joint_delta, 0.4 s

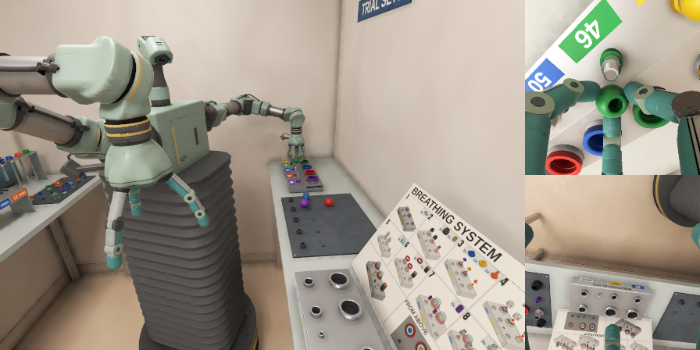R joints 4 121 3 110 -91 105 76, 330 -462 337, 0 0 -100, 0 100 0, 142, tips 0 -82 147, 71 41 147, -71 41 147. L joints 61 89 -75 85 -116 90 69, 344 629 68, 0 0 -100, -16 99 0, 25, tips 0 20 147, 18 -10 146, -18 -11 146. Torso joints 365. Base. Camera 635 -763 583, -31 87 -39, 95 31 -5

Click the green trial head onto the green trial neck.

R499498500502499498502500 L553452535592414620539485t500489495i487507494m514509493 T502 B500500500
